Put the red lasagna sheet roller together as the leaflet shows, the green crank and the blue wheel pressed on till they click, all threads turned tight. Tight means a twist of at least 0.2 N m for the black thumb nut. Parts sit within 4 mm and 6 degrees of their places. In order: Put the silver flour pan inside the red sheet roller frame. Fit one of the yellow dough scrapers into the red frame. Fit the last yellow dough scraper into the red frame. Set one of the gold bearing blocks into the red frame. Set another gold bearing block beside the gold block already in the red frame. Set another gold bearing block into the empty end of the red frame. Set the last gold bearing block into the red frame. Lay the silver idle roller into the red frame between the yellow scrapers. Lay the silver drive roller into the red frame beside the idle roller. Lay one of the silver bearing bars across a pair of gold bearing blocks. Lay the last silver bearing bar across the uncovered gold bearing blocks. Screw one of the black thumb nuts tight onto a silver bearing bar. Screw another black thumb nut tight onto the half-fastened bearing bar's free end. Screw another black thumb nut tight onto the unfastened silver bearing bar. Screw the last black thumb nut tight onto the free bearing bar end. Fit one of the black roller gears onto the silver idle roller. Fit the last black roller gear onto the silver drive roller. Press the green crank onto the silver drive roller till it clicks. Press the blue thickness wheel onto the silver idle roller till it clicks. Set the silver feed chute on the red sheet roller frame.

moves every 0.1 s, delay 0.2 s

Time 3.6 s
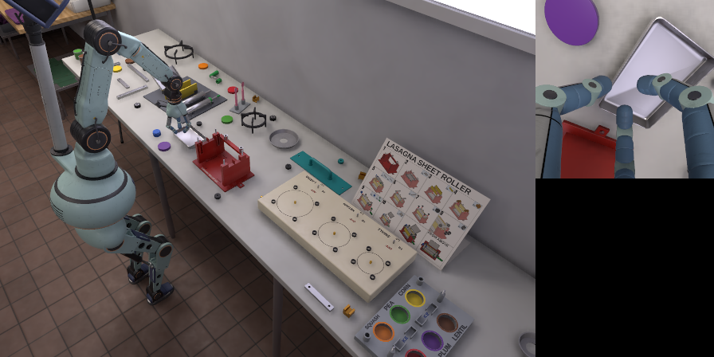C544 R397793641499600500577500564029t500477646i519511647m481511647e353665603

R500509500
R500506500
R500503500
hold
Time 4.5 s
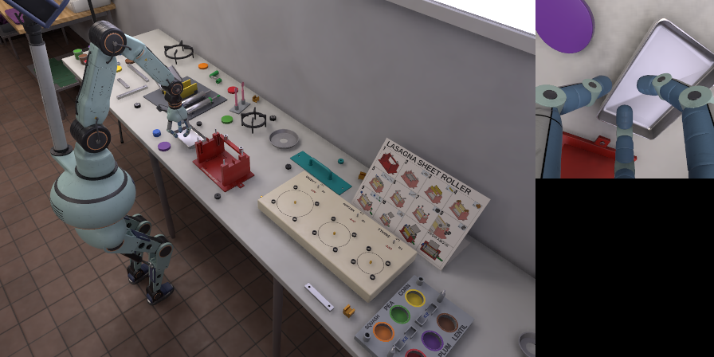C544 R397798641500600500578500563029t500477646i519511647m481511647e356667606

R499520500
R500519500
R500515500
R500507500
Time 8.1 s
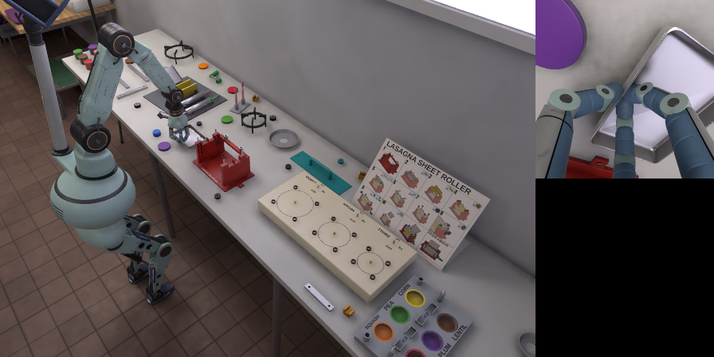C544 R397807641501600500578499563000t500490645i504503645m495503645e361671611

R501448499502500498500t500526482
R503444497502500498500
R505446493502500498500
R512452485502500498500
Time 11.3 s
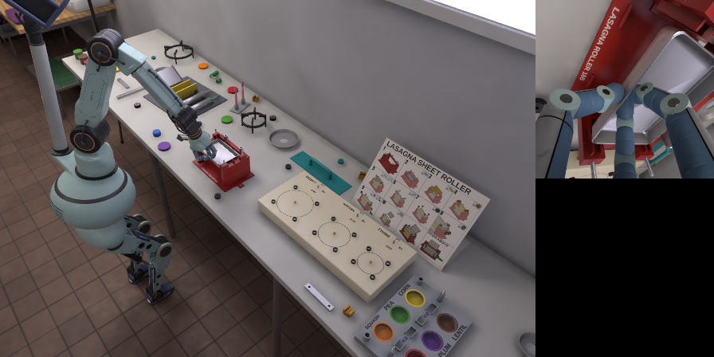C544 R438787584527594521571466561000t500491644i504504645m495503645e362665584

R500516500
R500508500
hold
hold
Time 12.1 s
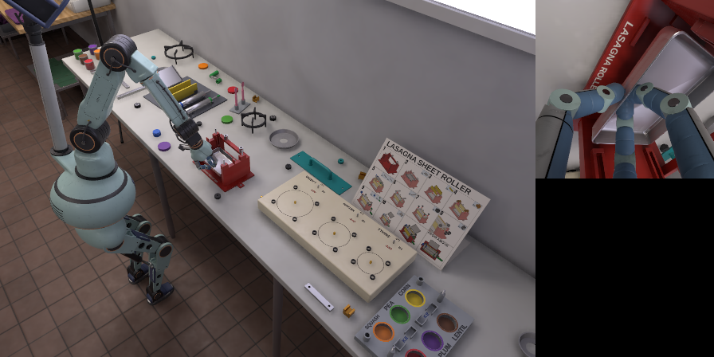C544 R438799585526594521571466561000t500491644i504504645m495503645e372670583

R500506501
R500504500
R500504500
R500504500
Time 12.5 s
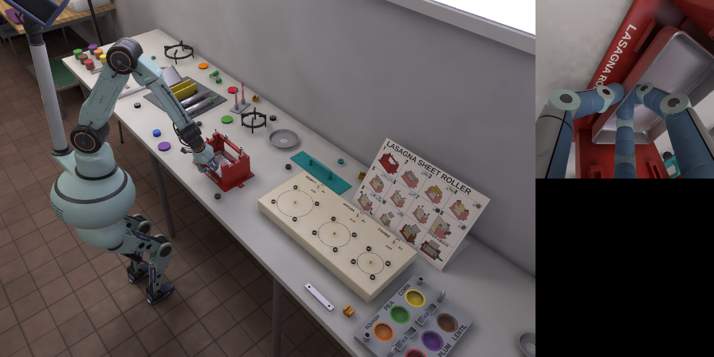C544 R439803585526594521572467561000t500491644i504504645m495503645e375672583

R500503500
hold
hold
R500501500t500520487i475484477m526484477
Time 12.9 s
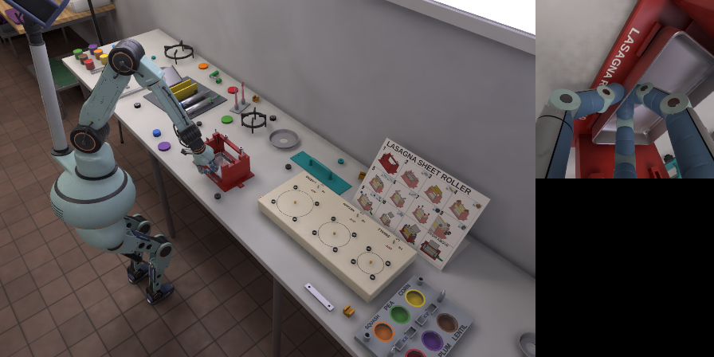C544 R439805585526594521572467561000t500491644i504504645m495503645e377673583

Rt500507497i490494494m510494494
Rt500499500i501500500m499500500
Rt500497500i502501500m498501500
Rt500495500i504501500m496501500
Rt500489501i510504500m492504500
Rt500489501i512505500m491504500
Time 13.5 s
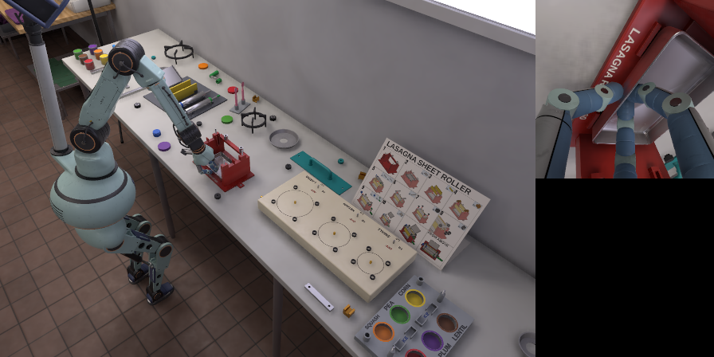C544 R439805585526594521572466561003t500489645i506506646m492505646e377673583

Rt500491502i511504500
Rt500492503i505502501m496502501
Rt500492504i501500501
Rt500491504
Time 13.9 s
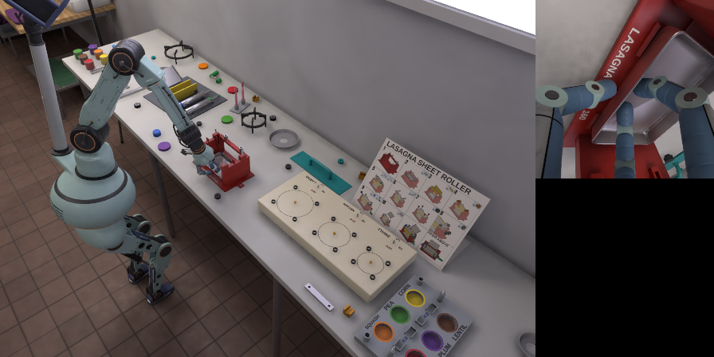C544 R439805585526594521572466561021t500482644i517510646m484509646e377673583

Rt500491504
Rt500490504
R500499500t500489505
R500485500
R500468500t500489504
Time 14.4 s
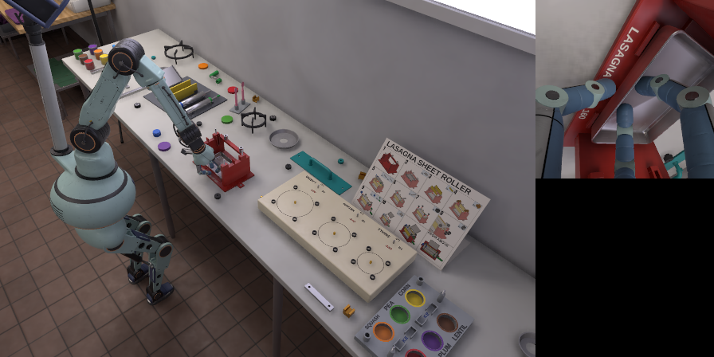C544 R439805585526594521572466561024t500481645i518510647m483510647e377673583

R501454500t500502500
R500448501t500508498
R498449508499495501500t500509497
R496452517497490501500
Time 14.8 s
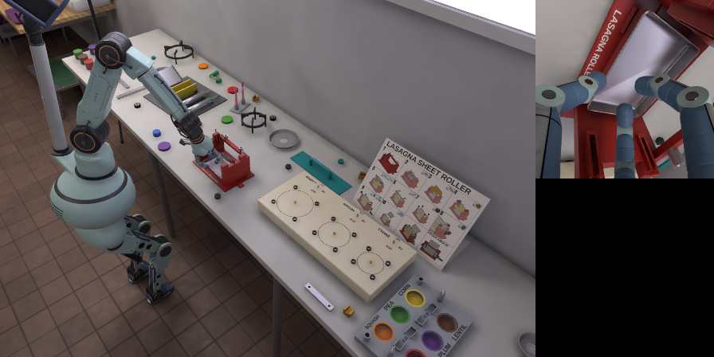C544 R439789585526594521572467561029t500473649i518510647m483510647e367668584

R490462530497487501500
R485475542497486501500
R483486549497485501500
R482493552497485501500
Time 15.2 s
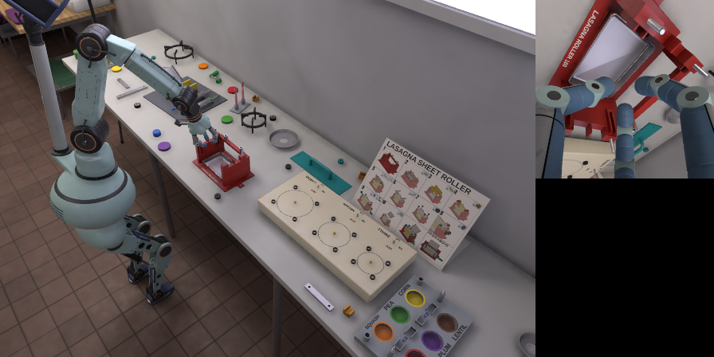C544 R435771595522595521562470573024t500480647i518510647m483510647e352662587

R482498551498486501500
R482500552498485501500
R481501552498485501500
R482502551499485501500
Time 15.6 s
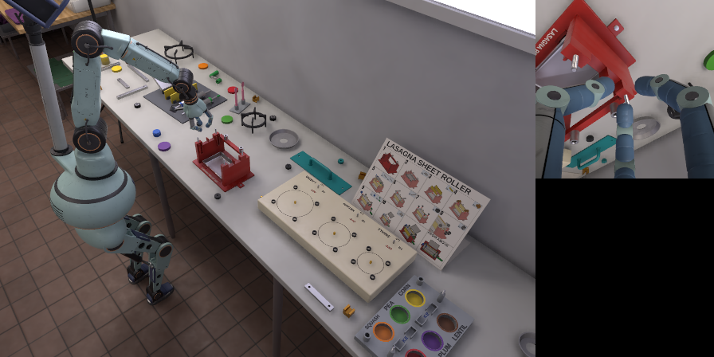C544 R427768618516597520545475586024t500480646i518510647m483510647e346660590

R482503552499485501500
R481503552499485501500
R481502552500486501500
R481502552500486502500
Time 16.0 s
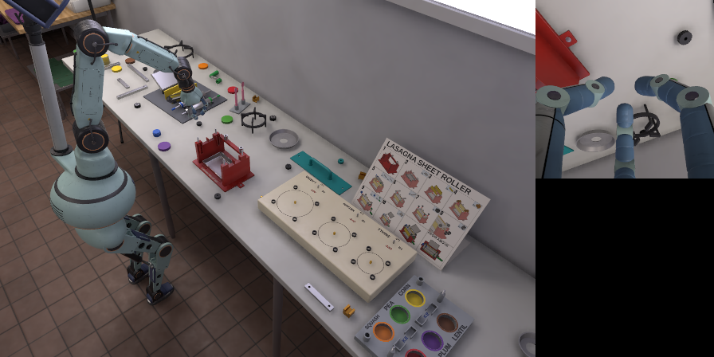C544 R419769640510598519525479595024t500480646i518510647m483510647e347661594

R481503552499485502500
R482503552500485501500
R482502552500485501500
R481502552500486501500
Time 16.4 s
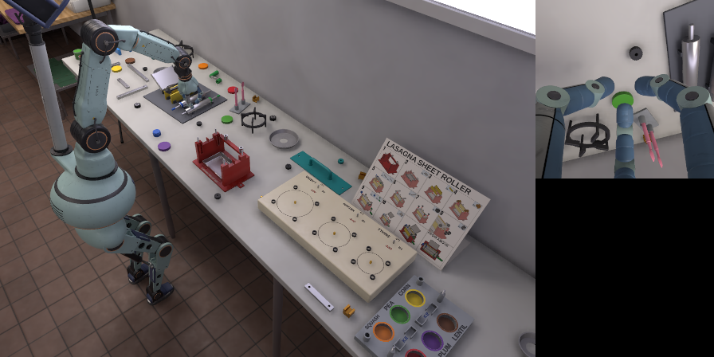C544 R411769663504598519503481598024t500480646i518510647m483510647e351664601

R481502551501486501500
R481502552501485502500
R482502552501485502500
R482503553501485501500
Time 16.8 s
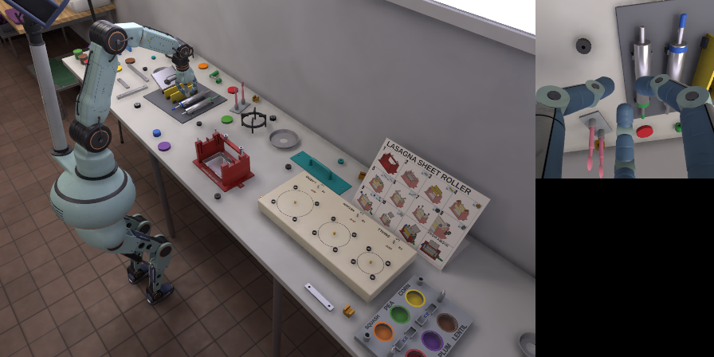C544 R403770686499598519482482597024t500480646i518510647m483510647e355669612

R481503551501486501500
R481503552501486501500
R482503552502486501500
R482503552502485502500
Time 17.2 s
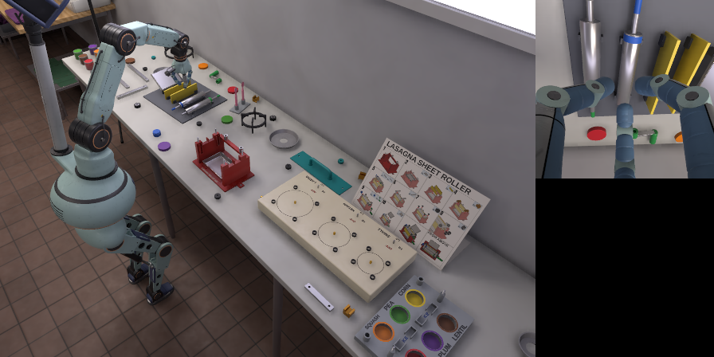C544 R394771709493598518462481590024t500480646i518510647m483510647e358678626

R481504552502485502500
R482509550502486501500
R485521538502487501500
R490533522502488501500
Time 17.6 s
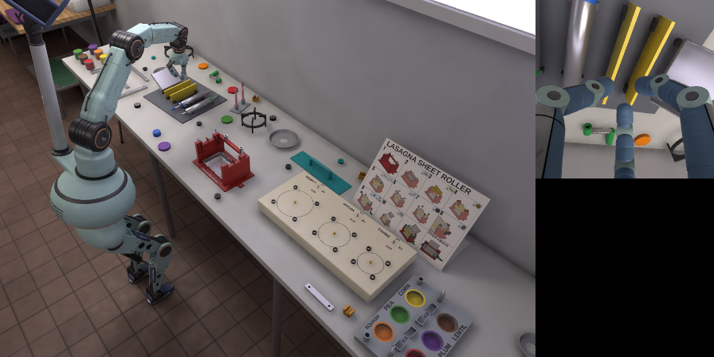C544 R386773732487598517443479579024t500480646i518510647m483510647e359692642

R494534511502492501500
R496528506502496501500
R498515503
hold
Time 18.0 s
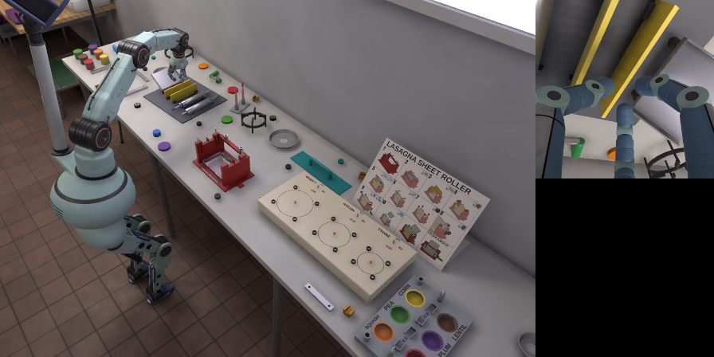C544 R382786741483597516432476569024t500480646i518510647m483510647e360706652

hold
hold
hold
Rt500507500i505503499m496503499
Ri504503499
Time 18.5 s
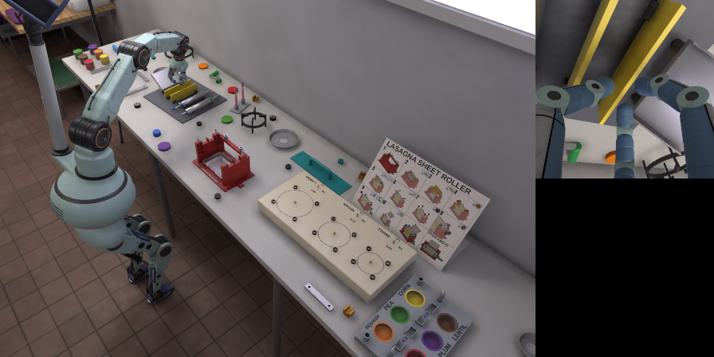C544 R382788742483597517431476569024t500480646i518510647m483510647e360707653

Rt500505500i505503499m495503499
Ri507504500m494503500
Ri507504501m493504501
Ri508505501m493504501
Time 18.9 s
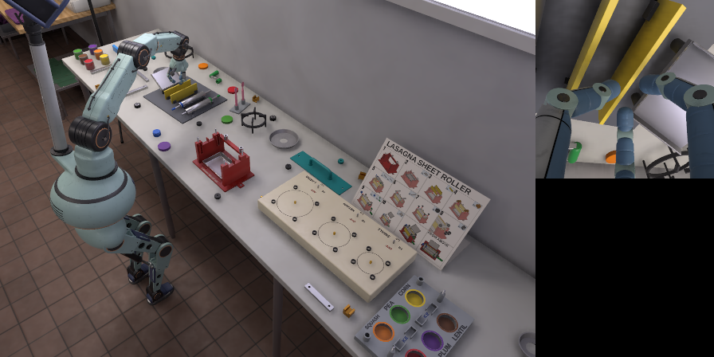C544 R382788742483597517431476569027t500486646i522513645m478513646e360707653

Ri505503501m494503501
Rm496502500
hold
hold
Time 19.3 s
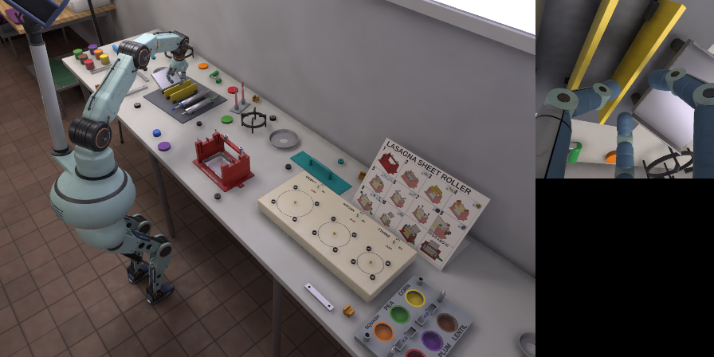C544 R382788742483597517431476569039t500486647i530517647m471517647e360707653

R496505499
R493510499500501499500
R494514501
R496517503
R497516503
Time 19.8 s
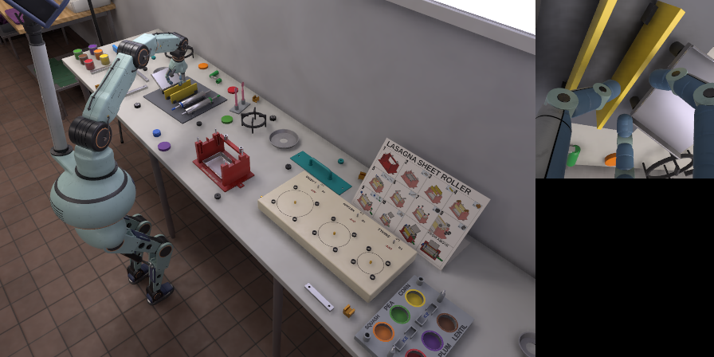C544 R380790741483597517432476569040t500486647i530518647m469518647e359707653

R498511502
R499506501
hold
hold
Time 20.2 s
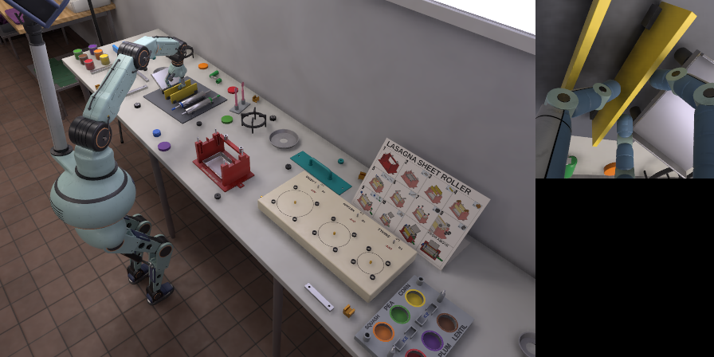C544 R379797743484597517432476569040t500486647i530518647m469518647e359709655

Rt500510497i494497500m505497500
Rt500511496i496498501m504497501
Rt500511495i496498501m504497501
Rt500507497i496497501m504498501
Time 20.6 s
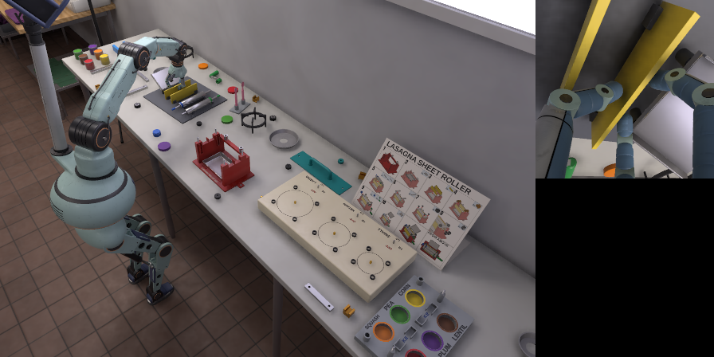C544 R379797743484597517432476569033t500492645i528516647m471517647e359710655

Rt500508497i496497501m504497501
Ri496497501m504497501
Ri496496501m504496501
Ri497495501m503495501
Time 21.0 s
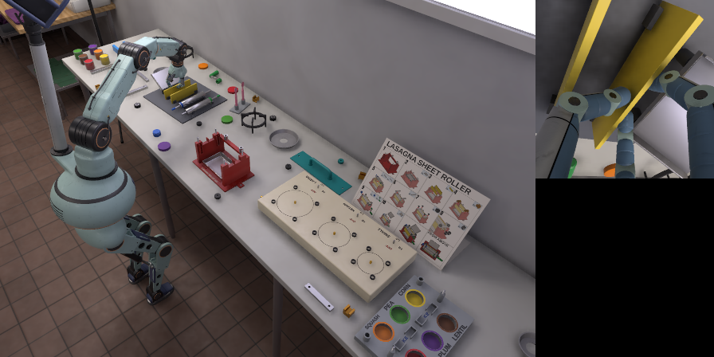C544 R379797743484597517432476569026t500498643i525516649m474516649e359710655

Ri496493500m503494501
Rm504493500
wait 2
R500485500
R500468499500502500500
